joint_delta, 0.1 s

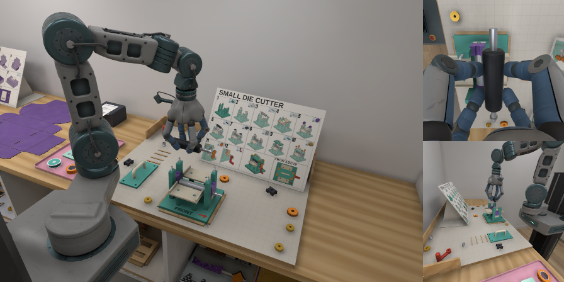R joints -25 63 -10 123 -1 67 6, 423 -92 214, 1 0 -100, 73 -68 1, 41, tips 0 -30 156, 30 0 156, 0 30 156, -30 0 156. Torso joints 579. Base. Camera -269 -471 711, 78 33 -52, 42 -91 5

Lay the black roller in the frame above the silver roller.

R544531498551516454411485t500518492i470502484m499471485r529502485 B500500500
